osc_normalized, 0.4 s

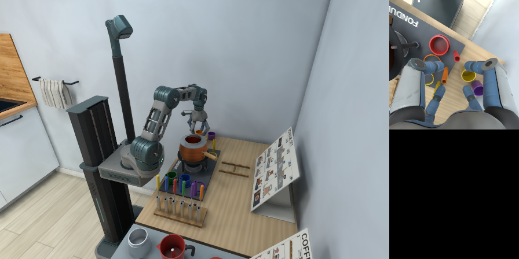R 325 340 988, -3 3 -100, 30 96 2, 68, tips 0 -44 157, 44 0 157, 0 44 158, -44 0 157. Base. Camera 656 -794 1671, -26 83 -49, 95 30 0

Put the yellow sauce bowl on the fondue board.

[0.064, 0.343, -0.208, -0.125, -0.155, 0.143, 0.15, 0.000, 0.000, 0.000, 0.000, 0.000, 0.000, 0.000, 0.000, 0.000, 0.000, 0.000, 0.000, 0.000, 0.000, 0.000]
